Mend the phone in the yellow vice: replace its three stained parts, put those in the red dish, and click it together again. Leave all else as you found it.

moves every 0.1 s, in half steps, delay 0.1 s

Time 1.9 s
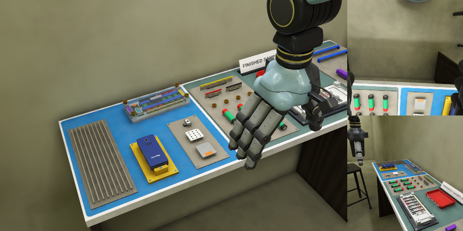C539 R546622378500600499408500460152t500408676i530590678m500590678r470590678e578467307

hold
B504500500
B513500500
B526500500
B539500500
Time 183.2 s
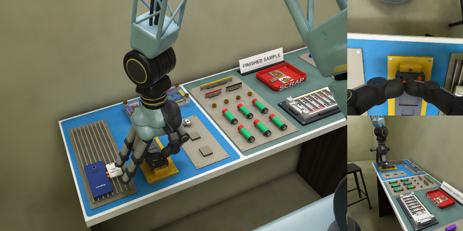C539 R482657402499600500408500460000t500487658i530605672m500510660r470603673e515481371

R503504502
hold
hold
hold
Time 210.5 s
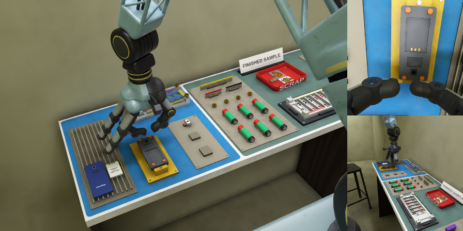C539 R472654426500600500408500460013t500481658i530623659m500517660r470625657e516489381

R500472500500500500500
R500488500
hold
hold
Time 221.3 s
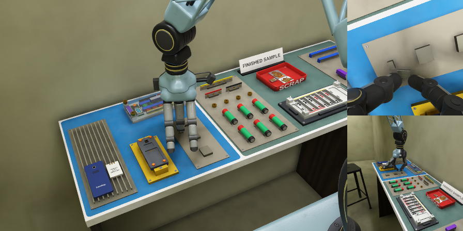C539 R494660440500600499503499400009t500483676i530625657m500515678r470622659e547497397

R500512500t500502500m500498500r500503497
R500508500t500506500m500495500
R498506499m500495500
Rt500505500m500494500r500503497
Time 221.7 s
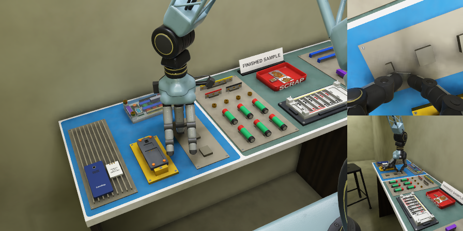C539 R493663440500600499502499400005t500485676i530625657m500513678r470622660e546499398

Rt500501500m500498499
Rt500504498i500498502m500493497r500501499
Rt500506497i500493506m500490495r500497503
Ri500491508r500493505
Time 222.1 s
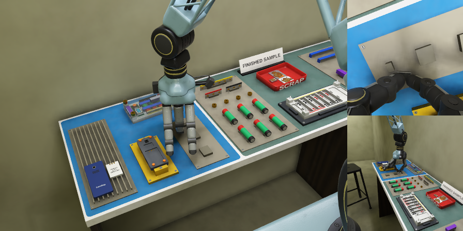C539 R493662440500600499502499400001t500487676i530624658m500512679r470620661e546499398

Ri500491507r500492506
Ri500492506m500490496r500492506
R501502498i500493505r500492505
R501498498r500493505
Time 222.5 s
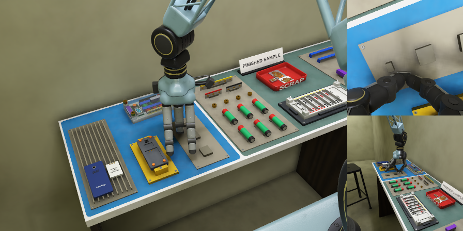C539 R493662440500600499502499400001t500487676i530610669m500512678r470611668e546499398

R500492500
R500488500i500501499r500496502
R502484494500498500500r500501499
R504486488500494500500r500501499
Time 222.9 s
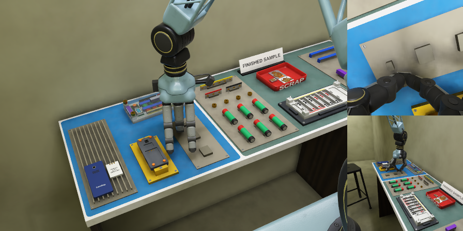C539 R493661440500600499502499400001t500487676i530605672m500512679r470604673e546498397

R509490474500488500500r500498501
R514496461500484500500
R521498446500482500500
R522498437500482500500r500497502
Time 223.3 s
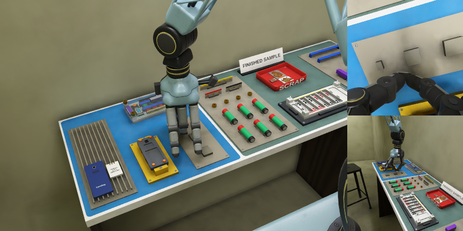C539 R496659432500600499513499401001t500487676i530603674m500512679r470603673e548494394

R523498432500482500500
R523500432500480500500
R522500437500480500500r500500499
R520500443500482500500
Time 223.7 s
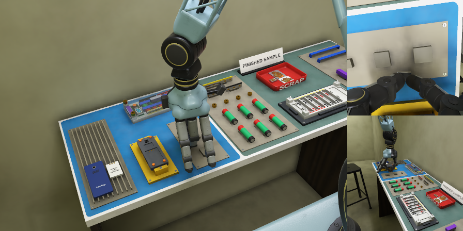C539 R500659420500600500525500403001t500487676i530603674m500512679r470601674e548489390

R516504455500482500500r500500499
R511508468500482500500r500496502
R505512484500486500500r500494503
R502510494500492500500
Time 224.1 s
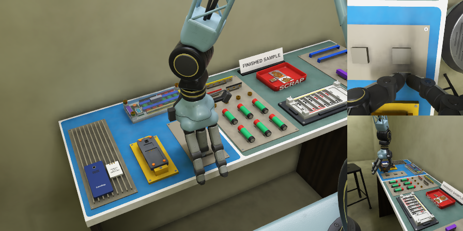C539 R503660411500600500538500407001t500487676i530603674m500512679r470599675e547486387

R501508498500496500500
hold
hold
hold
R500504500
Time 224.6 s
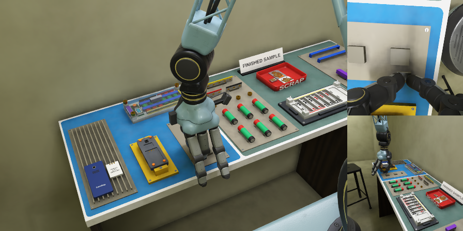C539 R503661411500600500540500408001t500487676i530603674m500512679r470595676e546487387

R500506500498500499500
R499506502
R500504500
hold
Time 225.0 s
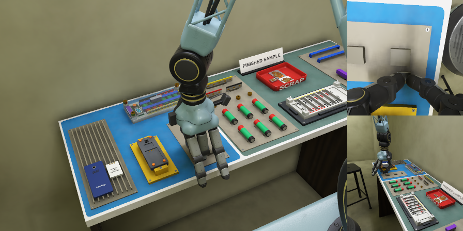C539 R503662411500600500540500408001t500487676i530603674m500512678r470595676e546488388

R500502500
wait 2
R500500500
R500498500
Rt500503498i500510494m500494497r500507496
Rt500499499i500517488m500499498r500517491
Rt500496500i500514490m500503500r500521487
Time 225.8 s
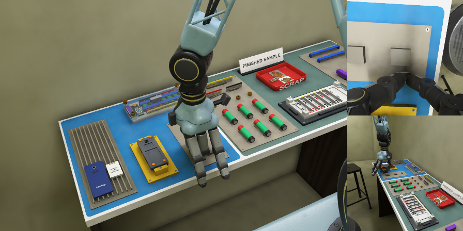C539 R503662411500600500540500408001t500487676i530604673m500511678r470596676e546488388

Rt500496500i500515488m500504500r500518488
Rr500514489
hold
Rr500505496
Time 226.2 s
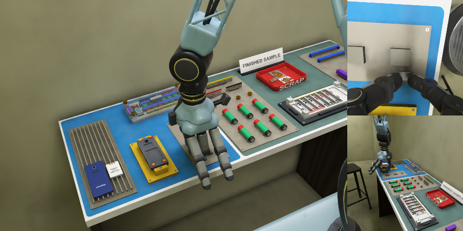C539 R503662411500600500540500408008t500483676i530623659m500514678r470620661e546488388

hold
hold
R500494500
R501492498499500502500
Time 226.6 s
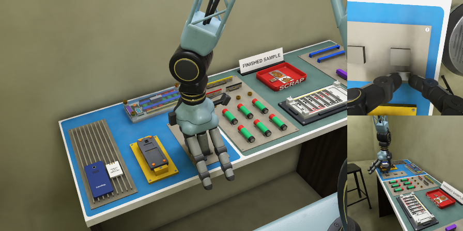C539 R503662411500600500540500408009t500483676i530625657m500515678r470625657e546487388

R503492500496500509500e535500504
R504498501492500517500e568510513
R505500504490500523500
R506498502490500523500
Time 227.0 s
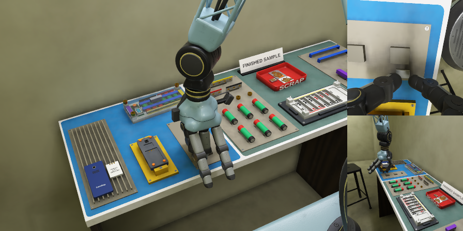C539 R504661411493600496540499408009t500483676i530625657m500515678r470625657e553488389

R508496503490500523500
R508498503490500523500
R509502504489500524500
R511502506488500526500
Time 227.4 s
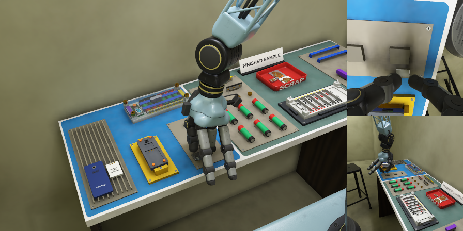C539 R505660411475596489540499408009t500483676i530625657m500515678r470625657e582498394

R509502504488500529500
R509504504487500530500
R508504503487500530500
R505504504486500532500
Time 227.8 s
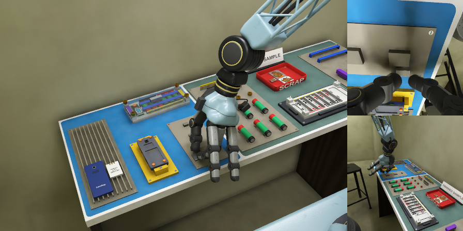C539 R506660412459589481540499409009t500483676i530625657m500515678r470625657e603511395

R502502501490502523500
R501502498496502512500
R498500499
hold
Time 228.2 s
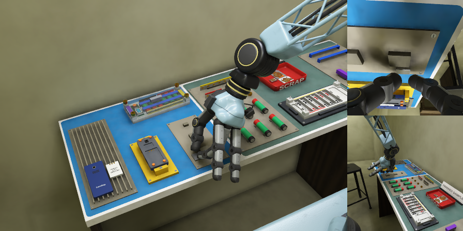C539 R506660412448582477540500408009t500483676i530625657m500515678r470625657e622527393

hold
hold
R497504500
R497506500e505516504
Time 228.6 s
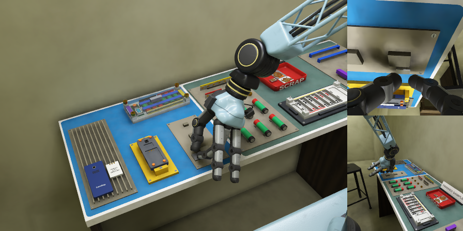C539 R506660412447582477540500408009t500483676i530625657m500515678r470625657e623527393

R497508500498498499500e512524504
R500508500
R500506500500500500500e510518500
R501504498e515514496
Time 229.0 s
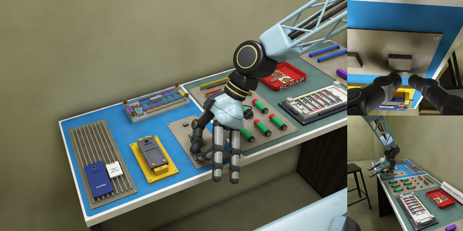C539 R506662413448582476541499409009t500483676i530625657m500515678r470625657e624531394

hold
hold
hold
Rt500503500m500497500
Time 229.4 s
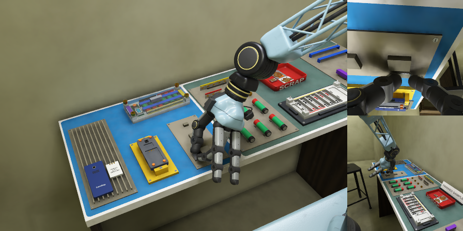C539 R506662413448582477540500408009t500483676i530625657m500515678r470625657e626533394

Rt500505500m500496500
Rm500495500
Rt500505500m500495500
Rt500505500m500495500
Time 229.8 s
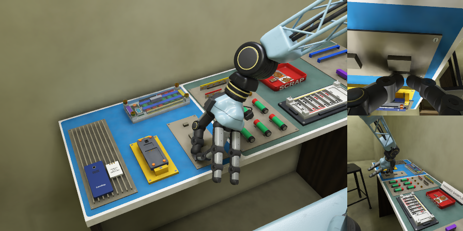C539 R506662413448582477540500408002t500487676i530625657m500511678r470625657e625533394

Rt500501499m500497498
Rt500504498i500497502m500492496r500497503
Rt500505497i500492507m500491495r500492507
Rr500492507
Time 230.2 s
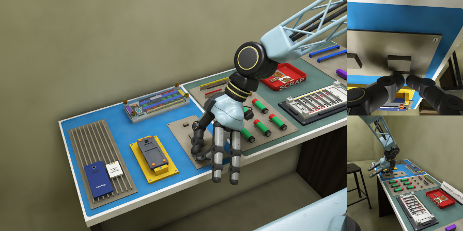C539 R506662413448582477540500408001t500487676i530622659m500511678r470623658e625533394

Ri500492506r500491507
Ri500492506r500491507
Rt500504498i500493505m500494497r500494504
Rt500502499i500495503m500496498r500498501
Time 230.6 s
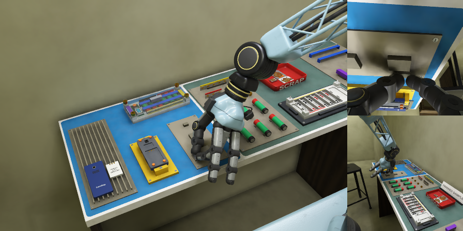C539 R506662412448582477540500408001t500487676i530613667m500511678r470612667e625533394

Ri500499500r500502498
Rr500500499
Ri500500499r500499501
R498498499e508510499
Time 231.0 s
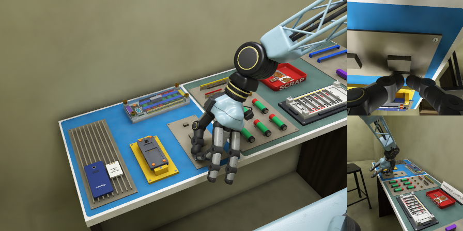C539 R506662412448582477540500408001t500487676i530610668m500511678r470611668e625533394

R498494499e514514495
R500490500i500501500r500501499e515512494
R500488500e512510494
R500488500e515510494
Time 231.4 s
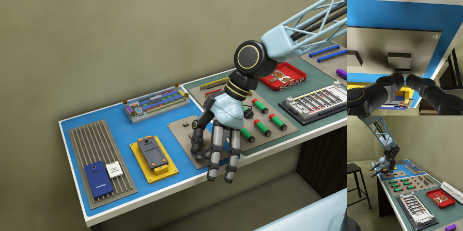C539 R506661412448582477540500408001t500487676i530610668m500511678r470611668e627535393

R500492500t500503499r500499500e511512496
Re507506498
hold
hold
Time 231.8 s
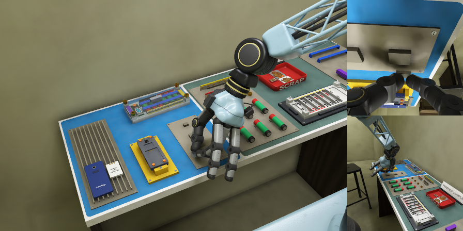C539 R506660412448582477540500408001t500487676i530610668m500511678r470610668e630536392

hold
R498498499502500494500
R496496499506500489500
R492494497510500480500
R491494496512500474500
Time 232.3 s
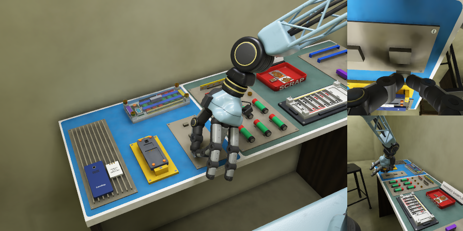C539 R505659412452585479540500408001t500487676i530610668m500511678r470610668e626532393

R489492494513500470500
R488492496514500468500
R489492494515500466500m500495498e360404500
R486494495515500466500t500504499i500498501m500494498r500498502e371428499
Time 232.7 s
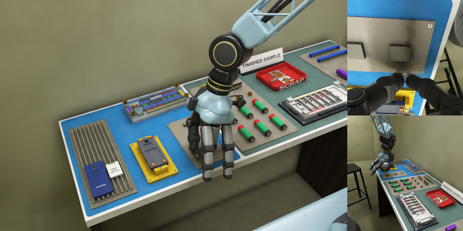C539 R504658412471595488540500408001t500487676i530610668m500511678r470610668e602510396

R488496496514500468500t500505498i500496503m500493497r500496503e384448498
R489498494512500467500i500493504m500492497r500493504e382454497
R488498493512500467500i500493504m500491497r500494504e378460493
R486498495515500466500t500506498i500494503r500493504e377468491
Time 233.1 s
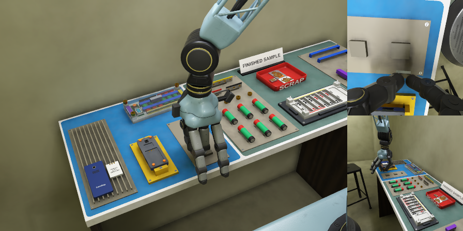C539 R502658411494600497540500408001t500487676i530605671m500511678r470605671e578498395

R489500494515500466500i500494503r500494503e382478491
R489502494514500468500i500494503r500496502
R489502494514500468500i500495502r500496501
R489504494515500466500
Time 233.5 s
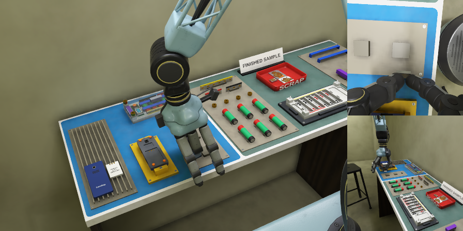C539 R500658410516598507540500408001t500487676i530597675m500511678r470599675e554493394

R489504494514500465500i500498501r500497501
R489506494512500467500
R489508494514500468500
R489510494515500466500
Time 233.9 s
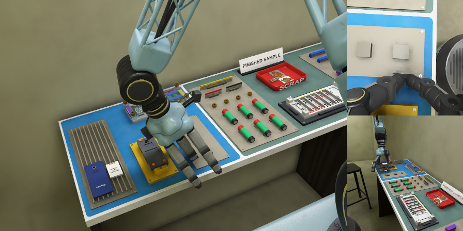C539 R499659409538591516540500408001t500487676i530595676m500511678r470595676e534495393

R489510494515500466500
R489510494512500467500e413550503
R492508494514500468500e416554499
R492510494514500468500e418556496
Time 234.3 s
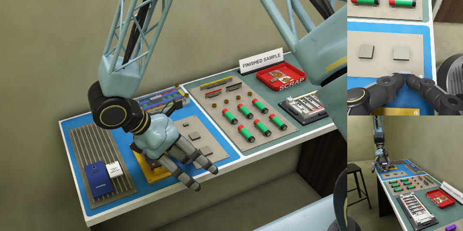C539 R497660408558578525540500408001t500487676i530595676m500511678r470595676e515503393

R492510494512500474500
R495506496507500480500
R500502500506500489500t500505498m500493497
Rt500503499i500505498m500495498r500504498
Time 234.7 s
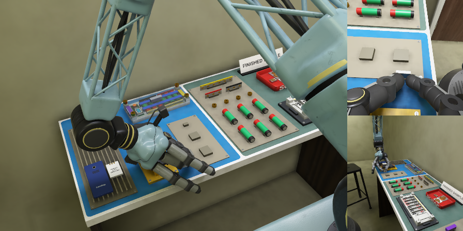C539 R496661408570565530540500408001t500487676i530595676m500511678r470595676e502513392

Ri500509495m500496498r500509496
R500500500i500510494r500511495
Ri500509495r500509495
hold
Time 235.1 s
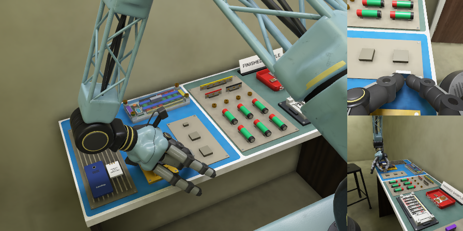C539 R496662408570564531540500408001t500487676i530604671m500511678r470605672e500514392

Ri500504498r500504497
R502504501
R502508501
R502510501
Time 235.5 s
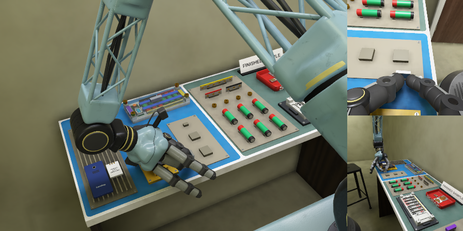C539 R496662408570564531540500408001t500487676i530609669m500511678r470609668e500514392

R500508500
Ri500501499r500501500
R500502500
hold
hold
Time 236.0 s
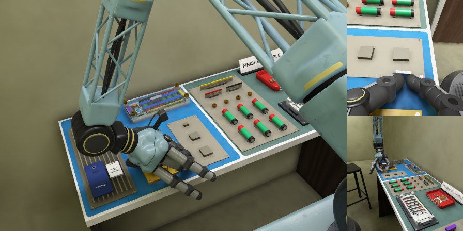C539 R496664408570564531540500408001t500487676i530609668m500511678r470611668e499515392

hold
hold
R500502500
hold
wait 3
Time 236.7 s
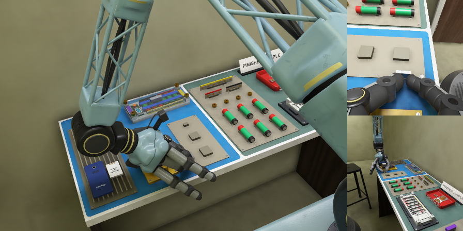C539 R496664408570564531540500408001t500487676i530610668m500511678r470610668e499515392

hold
hold
hold
hold
R500502500
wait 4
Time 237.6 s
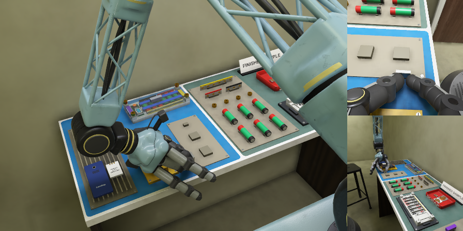C539 R496664408570564531540500408001t500487676i530610668m500511678r470610668e499516392

hold
R498500499
R497500498
R497500498
R497502498
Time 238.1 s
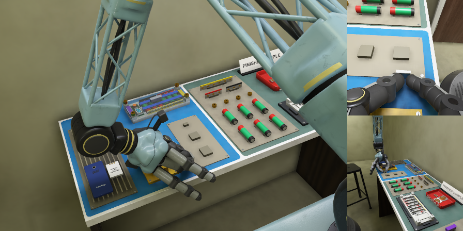C539 R496664408570564531540500408001t500487676i530610668m500511678r470610668e499516392

hold
R498500499
R498500499
hold
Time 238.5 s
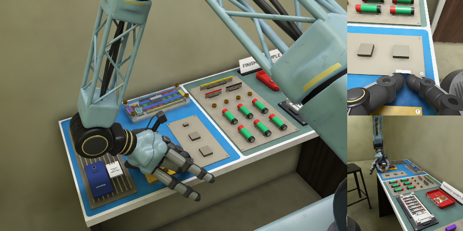C539 R495664408570564531540500408001t500487676i530610668m500511678r470610668e498516392

hold
hold
R497500500
R496500499
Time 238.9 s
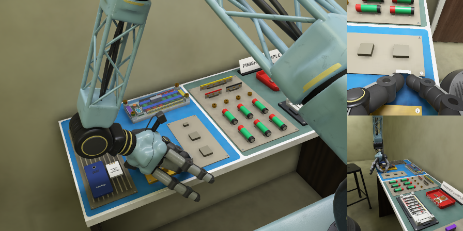C539 R495664407570564531540500408001t500487676i530610668m500511678r470610668e498516392

hold
Ri500501500
Rt500501499i500504497m500498499r500504497
Rt500498499i500510493m500502499r500510493
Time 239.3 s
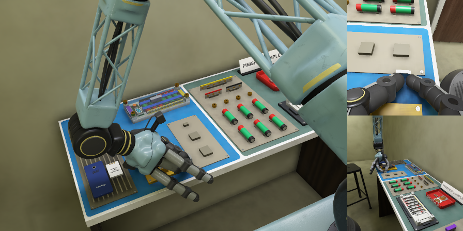C539 R494664407570564531540500408001t500487676i530610668m500511678r470610668e498516392

Rt500496500i500513490m500505500r500513490
Rt500496500r500510492
hold
Ri500502498
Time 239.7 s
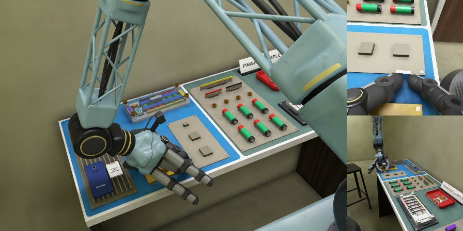C539 R494664407570564531540500408008t500484676i530622659m500515678r470623659e498516392

hold
hold
R497498498
R492496497
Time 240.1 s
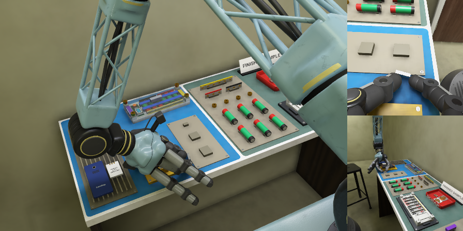C539 R494664407570564531540500408010t500482676i530624657m500516678r470624658e498516392

R489492494
R489488494
R491484496
R491482496499500502500
